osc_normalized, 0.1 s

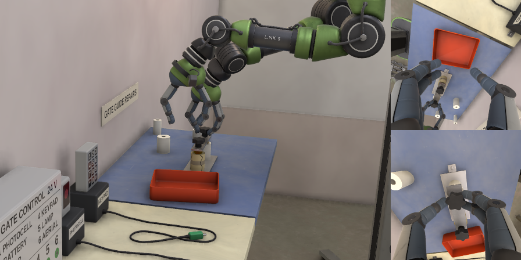R 463 -40 101, -2 -1 -100, -100 7 2, 24, tips 0 -23 144, 12 19 146, -12 17 145. L 468 240 205, 0 0 -100, 96 28 0, 55, tips 0 36 145, 12 -35 147, -12 -35 147. Base. Camera 161 1812 633, 17 -95 -27, -98 -19 4

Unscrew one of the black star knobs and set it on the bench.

[0.000, 0.000, 0.000, 0.004, -0.013, 0.061, 0.85, 0.000, 0.000, 0.000, 0.000, 0.000, 0.000, 0.000, 0.000, 0.000, 0.000, 0.000, 0.000, 0.000, 0.000, 0.000, 0.13, 0.000, 0.000, 0.000, 0.000, 0.000, 0.000, 0.000, 0.000, 0.000, 0.000, 0.000, 0.000]
